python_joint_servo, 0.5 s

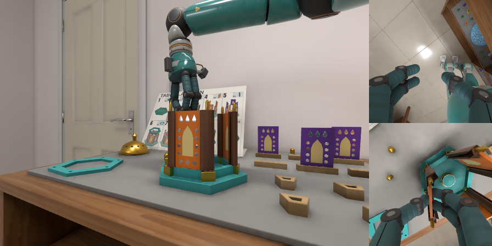R joints 133 64 -94 81 -63 95 33, 547 -202 145, -8 0 -100, -98 -19 8, 0, tips 0 -8 145, 12 7 146, -12 7 146. L joints 155 106 -92 122 -54 110 -37, 327 323 235, 0 0 -100, 0 -100 0, 35, tips 0 27 145, 12 -25 146, -12 -25 146. Torso joints 403. Base. Head -25 0. Camera 180 -38 123, 91 -42 0, -42 -91 0
right.servo_j([2.322, 1.112, -1.647, 1.422, -1.104, 1.652, 0.577])
right.gripper.move(0.000)
right.move_thumb(0.000, -0.008, 0.145)
right.move_index(0.012, 0.007, 0.146)
right.move_middle(-0.012, 0.007, 0.146)
left.servo_j([2.703, 1.842, -1.597, 2.133, -0.936, 1.922, -0.642])
left.gripper.move(0.035)
left.move_thumb(0.000, 0.027, 0.145)
left.move_index(0.012, -0.025, 0.146)
left.move_middle(-0.012, -0.025, 0.146)
torso.move(0.403)
base.move(0.000, 0.000, 0.000)
head.move(-0.430, 0.000)

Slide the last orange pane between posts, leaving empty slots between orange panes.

right.servo_j([2.314, 1.114, -1.648, 1.431, -1.108, 1.641, 0.580])
right.gripper.move(0.004)
right.move_thumb(0.000, -0.012, 0.145)
right.move_index(0.012, 0.011, 0.146)
right.move_middle(-0.012, 0.010, 0.147)
left.gripper.move(0.036)
left.move_index(0.012, -0.026, 0.146)
left.move_middle(-0.012, -0.026, 0.146)
